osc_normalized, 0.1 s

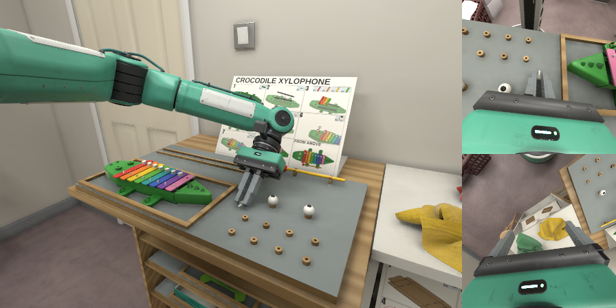R 577 -154 281, 0 0 -100, 10 100 0, 110. L 535 257 32, -72 -16 -68, -22 97 0, 11. Base. Camera 197 -109 336, 60 72 -36, 76 -65 -4

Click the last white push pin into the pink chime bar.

[0.000, 0.000, 0.000, 0.000, 0.000, 0.000, -1.00, -0.001, 0.000, 0.038, 0.010, -0.025, 0.013, 1.00, 0.000, 0.000, 0.000]
